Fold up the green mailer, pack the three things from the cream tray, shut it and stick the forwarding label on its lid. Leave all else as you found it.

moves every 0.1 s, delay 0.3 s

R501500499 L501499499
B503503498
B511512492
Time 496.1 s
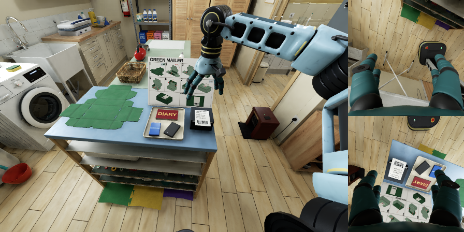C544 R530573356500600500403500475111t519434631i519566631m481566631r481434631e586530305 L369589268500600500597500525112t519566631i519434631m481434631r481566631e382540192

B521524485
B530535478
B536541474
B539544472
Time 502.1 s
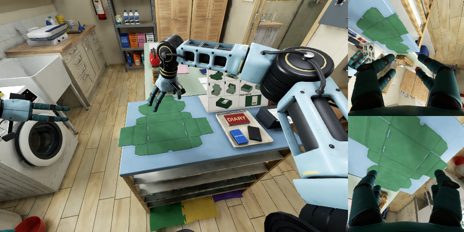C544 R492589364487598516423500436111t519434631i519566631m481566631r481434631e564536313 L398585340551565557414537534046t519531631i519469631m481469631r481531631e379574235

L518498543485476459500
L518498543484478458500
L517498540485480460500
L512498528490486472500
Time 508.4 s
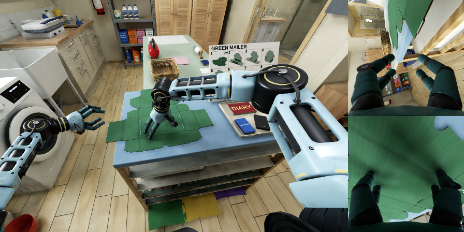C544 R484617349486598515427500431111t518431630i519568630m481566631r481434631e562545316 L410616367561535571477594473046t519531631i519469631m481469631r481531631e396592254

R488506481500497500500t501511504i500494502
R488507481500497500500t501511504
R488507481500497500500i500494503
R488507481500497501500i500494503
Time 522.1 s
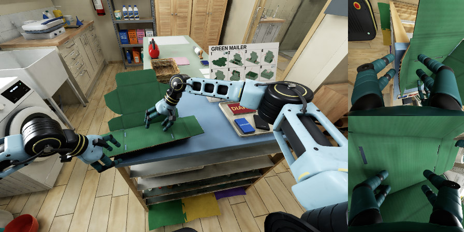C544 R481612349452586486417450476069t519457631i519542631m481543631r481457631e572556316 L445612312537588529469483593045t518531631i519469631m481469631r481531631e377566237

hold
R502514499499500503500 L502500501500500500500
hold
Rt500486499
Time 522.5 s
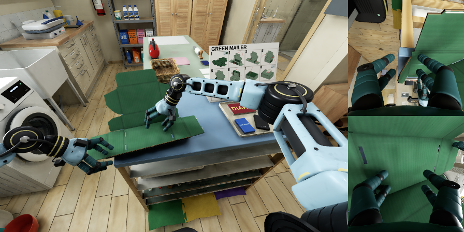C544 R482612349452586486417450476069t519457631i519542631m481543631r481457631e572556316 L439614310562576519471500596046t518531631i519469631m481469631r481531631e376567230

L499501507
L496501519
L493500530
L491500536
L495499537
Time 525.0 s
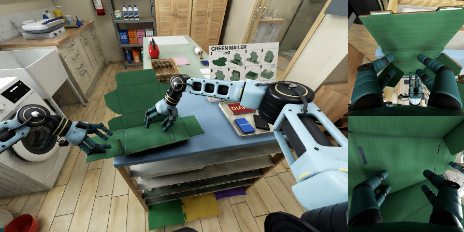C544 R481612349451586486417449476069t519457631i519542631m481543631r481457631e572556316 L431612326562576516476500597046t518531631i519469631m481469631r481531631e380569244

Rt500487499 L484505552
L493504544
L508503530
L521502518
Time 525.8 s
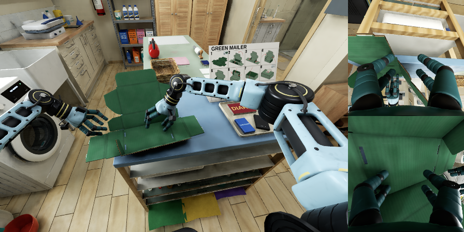C544 R481612349452586486417449476069t518457632i519542631m481543631r481457631e572556316 L422614350562577518472500596046t518531631i519469631m481469631r481531631e393570265

Rt500487498 L507500484
L508500474
L509500468e478499472
Rr500484498 L512500468e480497472
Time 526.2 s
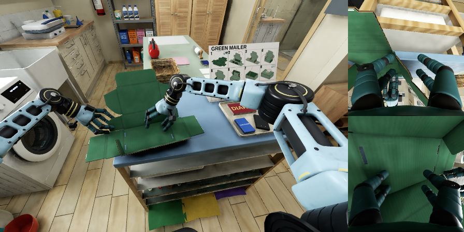C544 R481612349451586486417449476069t518457632i519542631m481543631r481457631e572556316 L427614351561577519471500596046t518531631i519469631m481469631r481531631e392571263

L516500471
L522499477499500499500
R502514500 L528498485499499499500r500497500
L532498495499497499500
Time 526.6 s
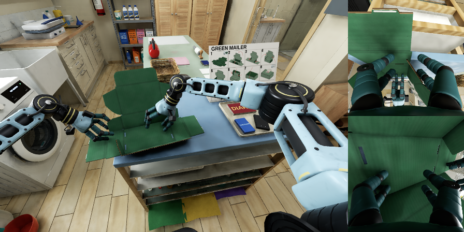C544 R481612349451586486417449476069t518457631i519542631m481543631r481456631e572556316 L430614341561577519471499596046t518531631i519469631m481469631r481533631e386570256

L535498504500493500500r500496500
L534499511500489500500
Rr500485498 L532501517500486500500r500496499
L530502521500484500500m500499500
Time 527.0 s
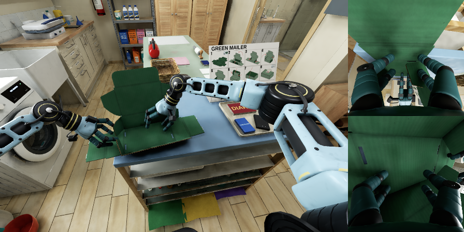C544 R482612349451586486417449476069t518457631i519542631m481543631r481456631e572556316 L438613335561577520469500595046t518531631i519469631m481469631r481533631e384570251

Rt501488499 L529502523500483500500
Rr500485499 L524501519500485500500r500501500
L515500512
L503492503r500502501
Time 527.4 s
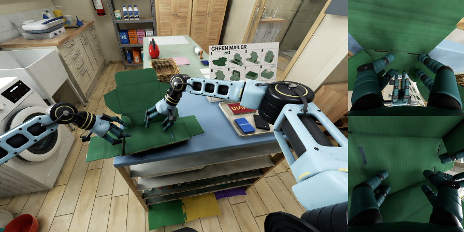C544 R482612349451586486417449476069t518457631i519542631m481543631r481457631e572556316 L449613340557577529455500589046t518531631i519469631m481469631r481529631e386570255

L493478496t500501500i500499500r500502501
Rt501487500r500484499 L487464491
L484457489r500502500
L493462484501501506500
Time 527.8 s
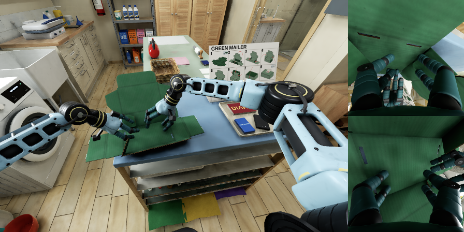C544 R481612349451586486417449476069t518457631i519542631m481543631r481457631e572556316 L454613344553577536443500582045t518530631i519469631m481469631r481529631e388570258

Rr500484499 L509477475502502516500r500501500
L525491467504504526500
L535501462505505532500
L539504460506505535500e517476527
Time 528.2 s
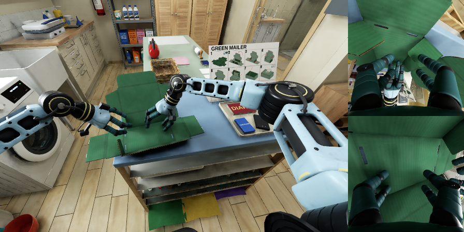C544 R482612349451586486417449476069t519457631i519542631m481543631r481457631e572556316 L450598339550578538443497582046t518531631i519469631m481469631r481531631e384563254

L541506459506505536500e528475538
L541506459506505536500e540474546
L541507459506505536500e553475551
Rt501487499 L533505467506504530500
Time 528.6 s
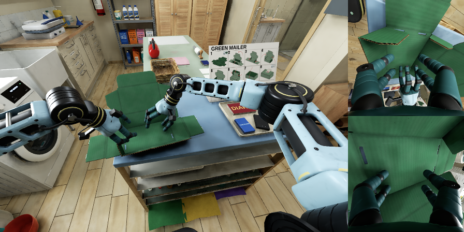C544 R481612349451586486417449476069t519457631i519542631m481543631r481457631e572556316 L459598328525588540451475584047t518531631i519469631m481469631r481531631e386558258

L520503480504502519500
hold
hold
hold
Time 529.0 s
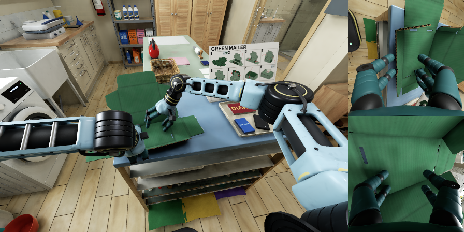C544 R481612349451586486417449476069t519457631i519542631m481543631r481457631e572556316 L471600314491588547471452583047t518531631i519469631m481469631r481531631e401549274

Rt501486498
hold
hold
L502501503
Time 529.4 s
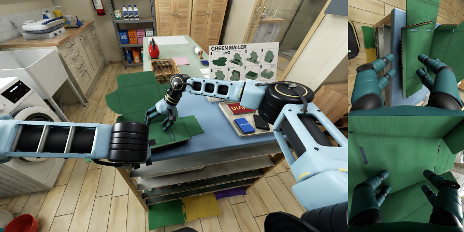C544 R481612349451586486417449476069t519458631i519542631m481543631r481457631e572556316 L473600311485586549475449582047t518531631i519469631m481469631r481531631e406548277

hold
hold
hold
hold
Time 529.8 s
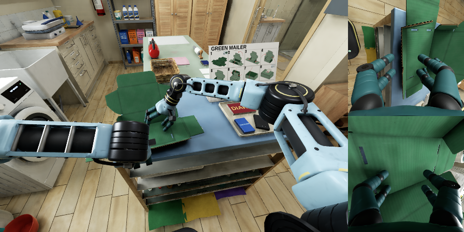C544 R481612349451586487417449476069t519457631i519542631m481543631r481457631e572556316 L473600312485586549475449582047t518531631i519469631m481469631r481531631e406548277

L499513504505500502500t500495500i500505500m500505500r500495500
L498524506509501503500
L497531509511501504500t500495500i500505500m500505500r500495500
L497529511509501503500t500495500i500505500m500505500r500495500
L496524513t500495500i500505500m500505500r500495500
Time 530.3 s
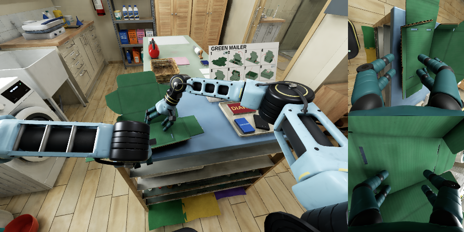C544 R481612349451586487417449476069t519457631i519542631m481543631r481457631e572556316 L473602312484584551475446581043t518529631i519470631m481471631r481530631e407549277

L496520513t500495500i500505500m500505500r500495500
Rr500483498 L497513510501500500500t500495500i500505500m500505500r500495500
Lt500495500i500505500m500505500r500495500
Lt500495500i500505500m500505500r500495500
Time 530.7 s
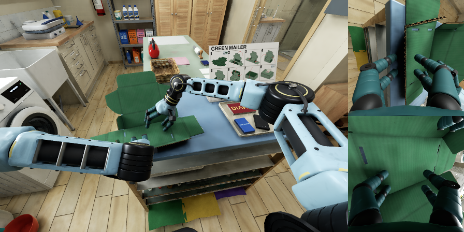C544 R481612349451586487417449476069t519457631i519542631m481543631r481457631e572556316 L472611315482579559478438576032t518524631i519475631m481476631r481525631e407553278

Rt500486499 Lt500495500i500505500m500505500r500495500
Lt500495500i500505500m500505500r500495500
Lt500495500i500505500m500505500r500495500
Lt500495500i500505500m500505500r500495500
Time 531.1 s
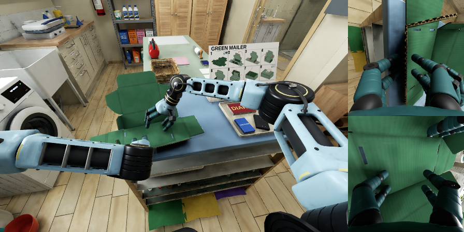C544 R481612349451586486417449476069t519457631i519542631m481543631r481457631e572556316 L471614318482578560478438575019t518517631i519482631m481482631r481518631e407554278

Lt500495500i500505500m500505500r500495500
Lt500495500i500505500m500505500r500495500
Lt500495500i500505500m500505500r500495500
Lt500500499i500505500m500505500r500495500
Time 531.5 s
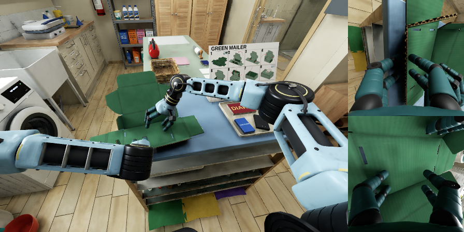C544 R481612349451586486417449476069t519457631i519542631m481543631r481457631e572556316 L471614318482578560478438575009t518511631i519487631m481487631r481513631e407554278

L501501502498500500500t500501500i500503500m500503500r500495500
L500500504492500498500t500489495i500515493m500515493r500485493
L499499507485500495500t500478488i500528481m500528481r500471481
L498498510479500493500t500473482i500537470m500537470r500463469
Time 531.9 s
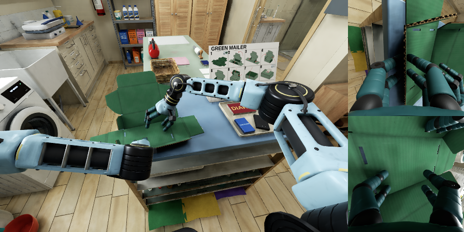C544 R481612349451586486417449476069t519457631i519542631m481543631r481457631e572556316 L471614318482578560478438575001t518508631i519491632m481492632r481508632e407554278

L498497511477500493500t500474483r500464471
L498498511477500493500t500475484m500536471
L498498511477500493500i500536472m500536472
L497499511477500493500
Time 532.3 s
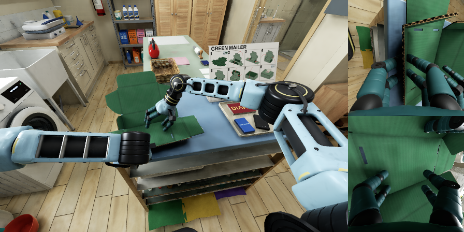C544 R481612350451586486417449476069t519457631i519542631m481543631r481457631e572556316 L471614319487588545475453585000t518505630i519493631m481493631r481506630e405554277

L497499512477500493500
Rt501486499 L497500512477500493500
L498500511478500493500
L498502508485500495500
